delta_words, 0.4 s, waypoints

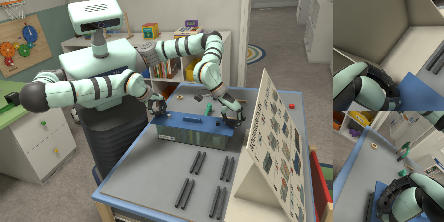R -94 505 807, -1 100 -1, 78 2 62, 19, tips 12 23 104, 21 55 105, 5 54 105. L 176 505 692, 0 100 0, -86 0 51, 18, tips 14 -23 104, 20 -54 105, 4 -55 105. Base. Camera 1364, -6 52 85, 99 11 0

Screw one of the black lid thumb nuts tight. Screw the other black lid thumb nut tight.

R left 1 cw 47 tipright 1 close 15t503516496i498492498m500492497 L away 1 cw 47 tipleft 1 close 15t501485495i499508498m500508497 B500500500
